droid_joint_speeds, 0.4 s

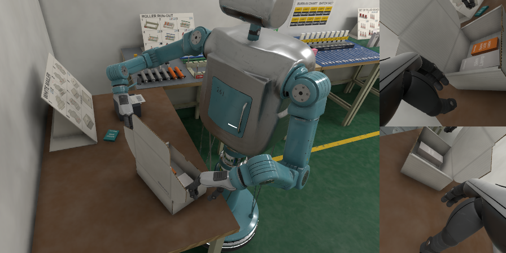R joints 31 58 -26 110 85 -71 -38, 430 -264 108, 0 0 -100, 37 93 0, 87, tips 15 -5 124, 21 98 126, 4 98 125. L joints 9 14 6 128 49 -90 -31, 417 189 113, 15 -16 -98, -66 72 -21, 29, tips 15 -25 124, 21 -69 125, 4 -69 125. Torso joints 312. Base. Camera 789 501 766, -53 -58 -62, -77 64 7

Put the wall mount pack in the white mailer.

[-0.24, 0.16, 0.29, -0.33, -0.07, 0.28, 0.22, 0.09, 0.000, 0.000, 0.000, 0.000, 0.000, 0.000, 0.000, 0.000, 0.000, -0.01, 0.00, 0.00, 0.00, 0.00, 0.01, -0.01, 0.70, 0.000, 0.000, 0.000, 0.000, 0.000, 0.000, 0.000, 0.000, 0.000, 0.002, 0.000, 0.000, 0.000]
